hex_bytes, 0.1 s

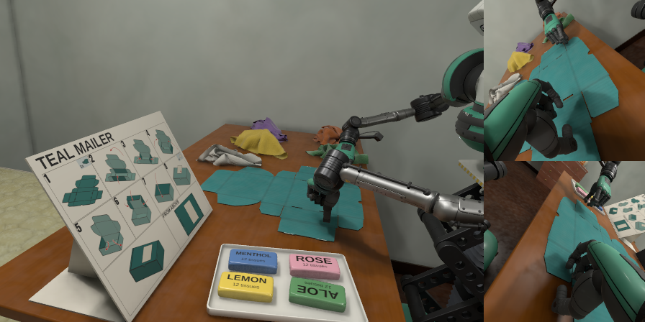R 388 435 1119, -7 99 -15, -38 -17 -91, 17, tips 17 24 105, 17 70 107, 6 43 74, -10 40 66, -21 39 60. L 242 403 792, 4 98 17, -19 18 -96, 18, tips 17 -24 106, 17 -70 108, 6 -44 74, -10 -40 66, -21 -39 60. Base. Camera 434, 2 32 95, 100 -5 0

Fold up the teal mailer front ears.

800800800800800800CE87F87FA8108008008008008008008008008008008008008CA81F8447FB7EA7C2CF9800800800800800800800800800800800800800800800800800800
